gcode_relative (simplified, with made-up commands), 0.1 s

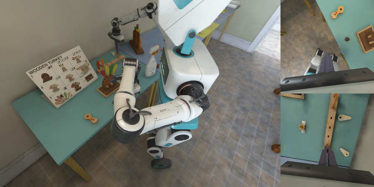R 449 -552 91, -3 3 -100, 77 -64 -4, 4. L 317 84 182, 0 0 -100, 50 -87 0, 0. Base. Camera 306 578 820, -6 -65 -75, -100 1 7

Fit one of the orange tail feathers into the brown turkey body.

T1 G91 G1 X0.0 Y0.0 Z3.8 A0.0 B0.0 C0.0 S0.1
T2 G91 G1 X0.0 Y0.0 Z0.0 A0.0 B0.0 C0.0 S0.4
